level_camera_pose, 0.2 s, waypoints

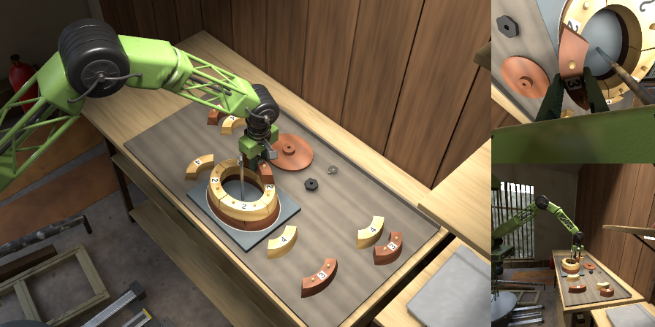R 13 1231 1021, 0 100 0, -75 0 -66, 33. Base. Camera 1372, -2 77 64, 100 2 0
R503808505500600500425500434033 B500500500

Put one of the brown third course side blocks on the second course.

R503809505500600500425500434020
